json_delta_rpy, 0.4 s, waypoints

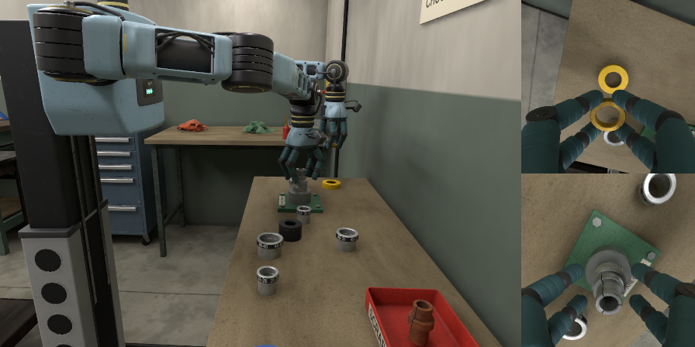R 475 111 89, 0 -1 -100, -89 -45 0, 45, tips 18 -31 131, 19 30 131, -19 30 131, -19 -30 131. L 596 283 141, 0 0 -100, 22 -97 0, 7, tips 19 11 130, 19 -12 130, -19 -15 130, -19 14 130. Base. Camera 345 -790 351, 2 96 -27, 100 -2 0

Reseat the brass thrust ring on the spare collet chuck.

{"right": {"position": {"x": -3.0, "y": -12.7, "z": 41.4}, "rotation": {"roll": -0.1, "pitch": 0.1, "yaw": 0.9}, "grip": 0.47, "thumb": {"thumb_x": 0.1, "thumb_y": -3.3, "thumb_z": -0.4}, "index": {"index_x": 0.0, "index_y": 4.2, "index_z": -0.3}, "middle": {"middle_x": 0.0, "middle_y": 3.4, "middle_z": 0.1}, "ring": {"ring_x": 0.0, "ring_y": -3.6, "ring_z": 0.0}}, "left": {"position": {"x": -9.1, "y": -12.3, "z": 1.4}, "rotation": {"roll": -0.1, "pitch": 0.1, "yaw": -2.5}, "grip": 0.00, "thumb": {"thumb_x": -1.7, "thumb_y": -8.3, "thumb_z": -3.2}, "index": {"index_x": 4.0, "index_y": 13.0, "index_z": -5.0}, "middle": {"middle_x": 4.0, "middle_y": 15.9, "middle_z": -6.9}, "ring": {"ring_x": 4.0, "ring_y": -15.1, "ring_z": -6.4}}, "base": {"forward": -0.2, "left": -0.2, "turn_left": 0.0}}
